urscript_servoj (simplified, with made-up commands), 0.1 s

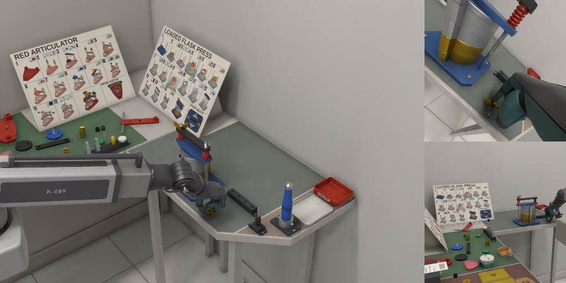R joints 14 75 63 20 -42 -34, 669 -92 859, 0 0 -100, 99 15 0, 0, tips 15 34 122, 16 62 122, 6 34 83, -8 31 75, -17 31 67. Torso joints 695. Base. Camera -47 -1183 2029, 46 68 -57, 83 -56 -1
servoj([0.2389, 1.3171, 0.063, 0.3511, -0.7360, -0.5850])
rq_move(255)
set_thumb([0.015, 0.034, 0.122])
set_index([0.016, 0.062, 0.122])
set_middle([0.006, 0.034, 0.083])
set_ring([-0.008, 0.031, 0.075])
set_little([-0.017, 0.031, 0.067])
set_torso([0.695])
set_base([0.000, 0.000, 0.0000])

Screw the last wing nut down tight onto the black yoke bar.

servoj([0.2392, 1.3643, 0.058, 0.3346, -0.7810, -0.5620])
set_thumb([0.016, 0.043, 0.120])
set_index([0.017, 0.055, 0.121])
set_middle([0.006, 0.032, 0.079])
set_ring([-0.008, 0.030, 0.072])
set_little([-0.016, 0.030, 0.063])
set_base([0.000, 0.000, 0.0001])
